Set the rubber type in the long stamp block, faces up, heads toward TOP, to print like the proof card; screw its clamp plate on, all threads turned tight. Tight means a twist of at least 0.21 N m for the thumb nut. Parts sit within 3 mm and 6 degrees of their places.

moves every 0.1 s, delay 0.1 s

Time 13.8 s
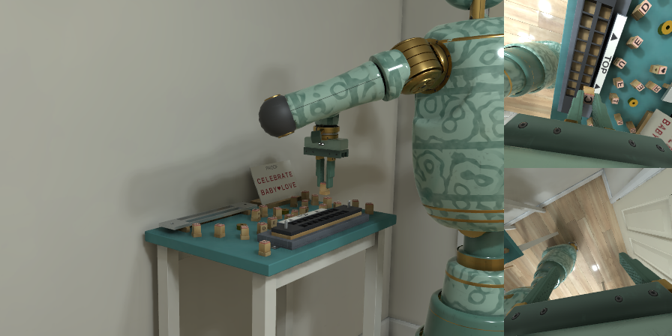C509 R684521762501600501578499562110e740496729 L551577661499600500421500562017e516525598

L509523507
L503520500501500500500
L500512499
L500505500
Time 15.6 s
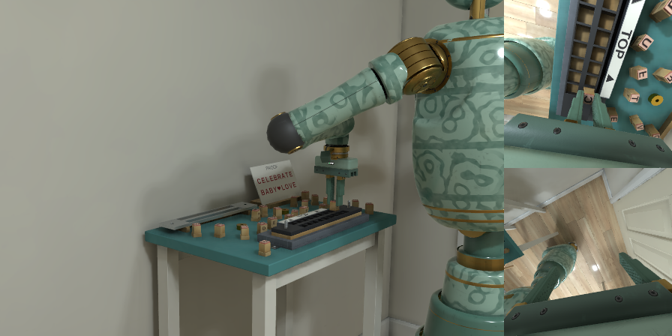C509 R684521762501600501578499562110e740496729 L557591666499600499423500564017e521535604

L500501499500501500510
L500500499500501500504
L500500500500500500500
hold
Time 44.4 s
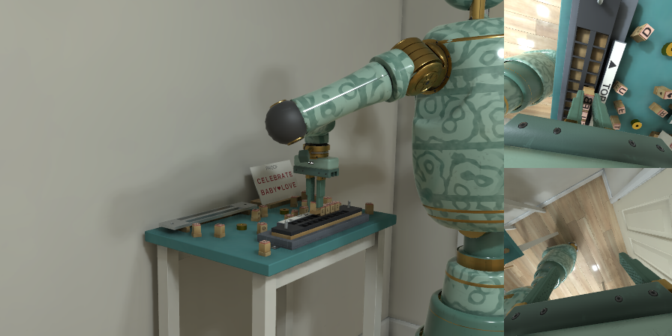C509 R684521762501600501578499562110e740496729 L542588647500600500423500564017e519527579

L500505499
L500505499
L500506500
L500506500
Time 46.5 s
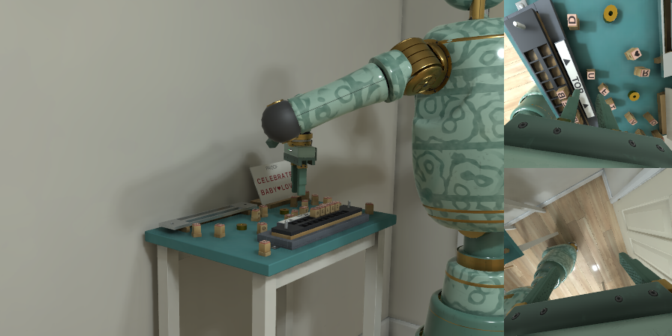C509 R684521762501600501578499562110e740496729 L529581661500600499487501599030e518528590

L471500530501547501500e504512526
L471500530501546500500e505512528
L471501530500547500500
L472504529501545501500
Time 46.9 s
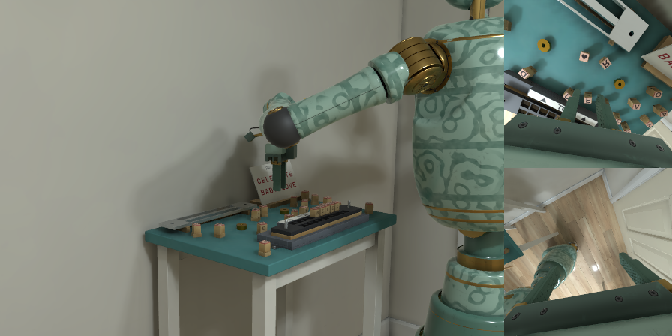C509 R684521762501600501578499562110e740496729 L517582674500600499552500586030e519532602

L474509527501542501500
L482519519501529501500
L490526510501517501500
L496523503
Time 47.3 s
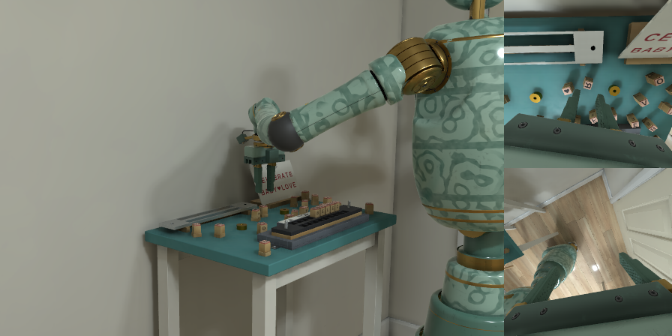C509 R684521763501600501578499562110e740496729 L509588682500600500584500555030e523536611

L499515501
L500507500500500501500
hold
hold
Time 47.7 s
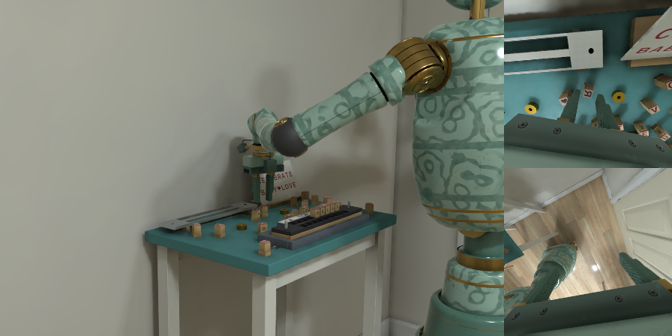C509 R684521763501600501578499562110e740496729 L508592683499600500585501553030e524538612

L500506499
L500513499
L501516500
L501514500
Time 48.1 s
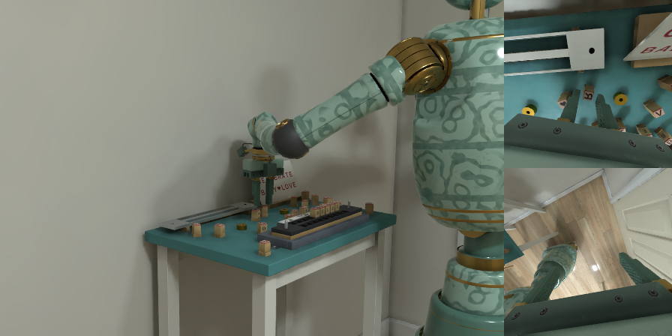C509 R684521762501600501578499562110e740496729 L509597683499600500585501553030e525540612

L500509500
L500505500
hold
L500501499500499500500
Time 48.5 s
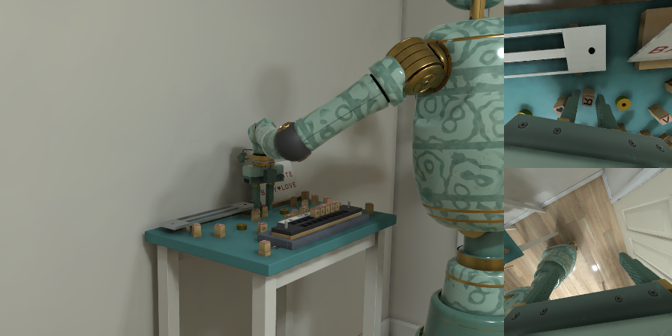C509 R684521762501600501578499562110e740496729 L508600683499600500584501554030e526541612

hold
L500500500500500500470
hold
hold
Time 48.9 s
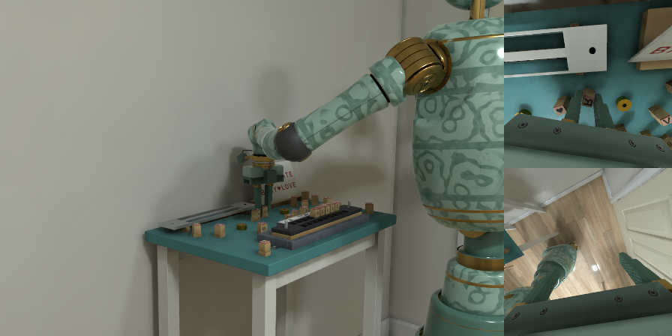C509 R684521762501600501578499562110e740496729 L508600683499600500584501554017e526541613

hold
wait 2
L500491499
L501480499500499500500
L502464497500497500500
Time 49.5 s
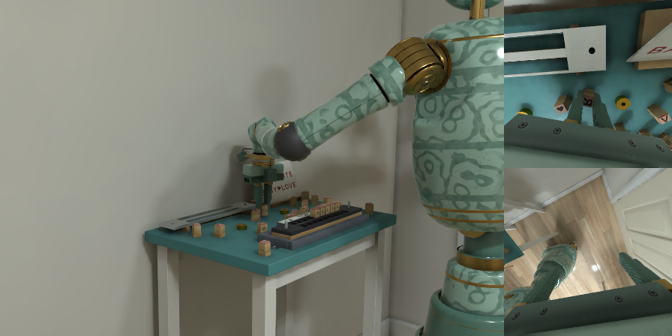C509 R684521763501600501578499562110e740496729 L509596683499600500584501554017e525540612

L504453494500492500500
L511454485500481500500
L517464476500469499500
L522480469500460499500
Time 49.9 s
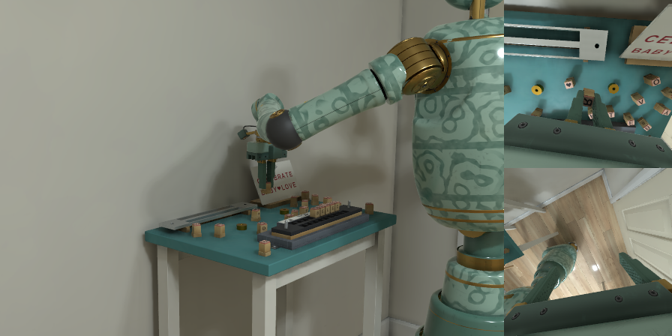C509 R684521763501600501578499562110e740496729 L513579677498600501567500574017e519531605

L524493467499456499500
L526499466499454499500
L525500466500454499500
L526500465500454499500
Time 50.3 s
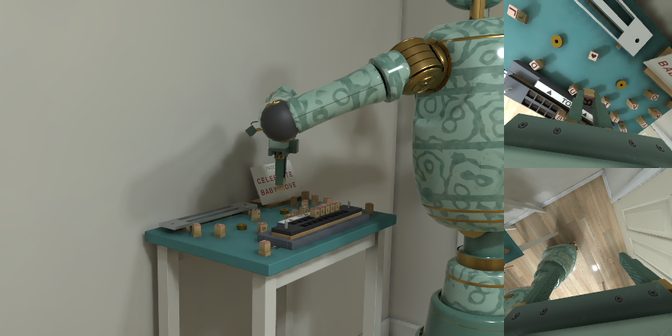C509 R684521763501600501578499562110e740496729 L522577664498600501510500599017e517526592

L526500464500454499500
L526500465500454499500
L525502466499455499500
L522507470499460499500
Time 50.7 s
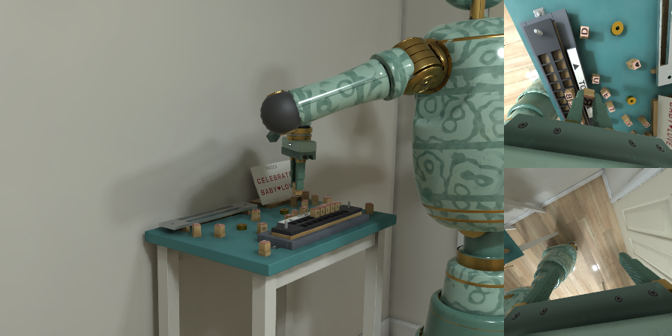C509 R684521762501600501578499562110e740496729 L533577650498600500448499585017e517520579

L518514475500467499500
L511521484500480499500
L506525493500491499500
L501521499
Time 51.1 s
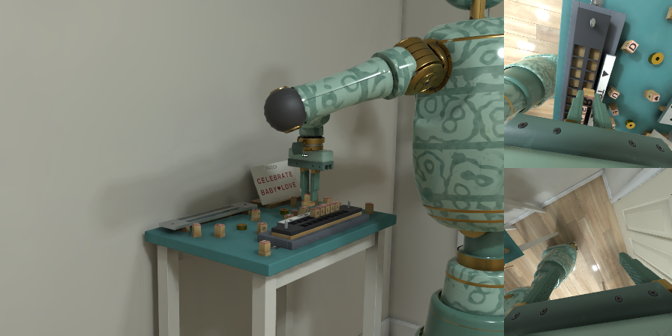C509 R684521762501600501578499562110e740496729 L538585643499600500424500565017e519520574

L500513500
L500505499
hold
hold
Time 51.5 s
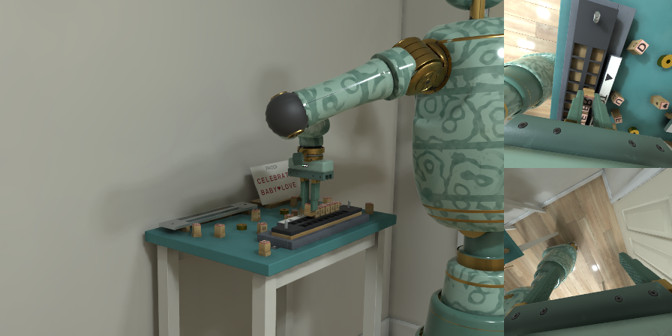C509 R684521762501600501578499562110e740496729 L538589643499600500423500564017e519522574

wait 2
L500501500
L500503500
L500505500
L500505500
L501505500
